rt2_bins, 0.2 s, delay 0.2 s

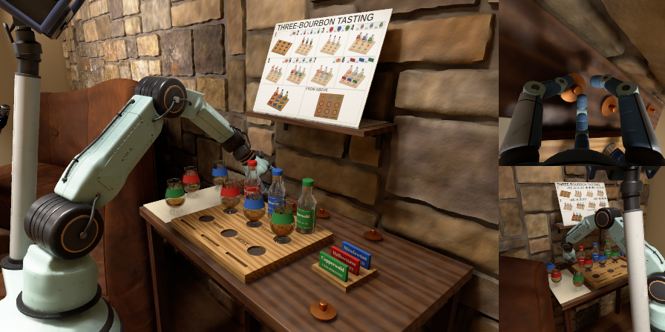R 658 91 32, 53 -29 -80, -7 -95 30, 30, tips 0 -23 147, 20 12 147, -20 12 147. Base. Camera -148 -772 486, 60 75 -29, 78 -63 -1

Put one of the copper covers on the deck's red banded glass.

0 128 128 128 128 128 128 219 128 128 128 128 128 128 128 128 128 128 128 128
